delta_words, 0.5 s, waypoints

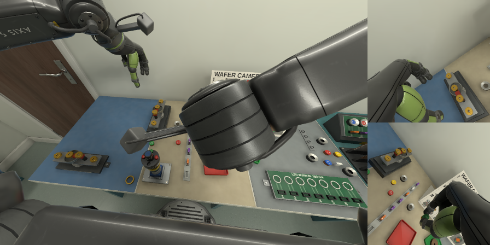R 38 279 186, 16 99 6, -13 -4 99, 0, tips 15 36 124, 16 57 126, 7 45 63, -10 43 55, -22 42 51. L -151 233 400, 0 100 0, -11 0 -99, 63, tips 15 -7 125, 24 -85 126, 6 -86 126, -10 -41 66, -22 -39 60. Base. Head 6 50. Camera 546, 0 77 64, 100 0 0

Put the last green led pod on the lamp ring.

R left 126 up 30 near 40 tipaway 2 ccw 42 tipright 4 open 1t501512496i502488496m500500500r500500500l501499501 L right 0 close 1t500500500i500500500m500500500r500500500l500500500
